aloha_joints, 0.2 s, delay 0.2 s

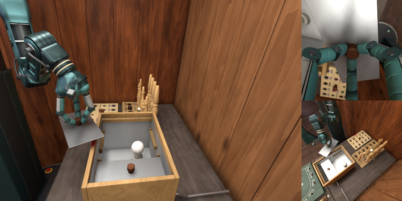R joints 52 4 127 22 -93 151, 331 -253 254, 4 -6 -100, -96 26 -6, 18, tips 0 -17 152, 16 9 152, -14 8 152. Torso joints 779. Base. Camera 486 -723 557, 16 88 -44, 99 -14 8
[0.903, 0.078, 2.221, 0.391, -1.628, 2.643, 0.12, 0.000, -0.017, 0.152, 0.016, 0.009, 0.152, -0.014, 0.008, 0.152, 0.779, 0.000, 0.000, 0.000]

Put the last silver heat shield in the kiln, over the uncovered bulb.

[0.767, 0.302, 1.955, 0.592, -1.782, 2.364, 0.02, 0.000, -0.001, 0.144, -0.002, -0.003, 0.140, 0.004, -0.002, 0.141, 0.779, 0.000, 0.000, 0.000]
